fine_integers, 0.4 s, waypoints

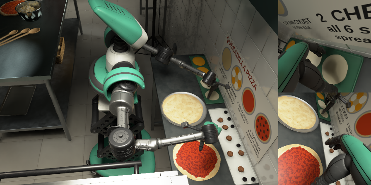R 380 -416 176, 2 2 -100, 51 86 2, 96, tips 15 -12 123, 21 106 124, 4 106 125, -13 107 122, -28 104 102. L 563 -12 41, 1 2 -100, -63 -78 -2, 88, tips 15 5 124, 24 -98 125, 6 -98 125, -10 -40 66, -21 -39 59. Base. Camera 32 -1015 1162, 6 68 -73, 100 -9 -1
38037,-41636,17580,8229,30187,329,9600,1499,-1210,12305,2108,10573,12421,398,10640,12529,-1252,10680,12159,-2814,10444,10218,56268,-1152,4144,-29438,10408,-79,8763,1504,472,12442,2359,-9766,12514,649,-9815,12499,-985,-4016,6613,-2150,-3944,5922,0,0,0

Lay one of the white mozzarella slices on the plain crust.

38011,-41576,17632,8230,30184,328,9600,1492,-1200,12307,2112,10562,12425,393,10631,12533,-1256,10666,12164,-2816,10434,10224,56764,-669,3716,-29416,10483,-100,8753,1513,433,12441,2356,-9762,12517,647,-9833,12498,-986,-4019,6628,-2090,-3948,5836,4,1,0
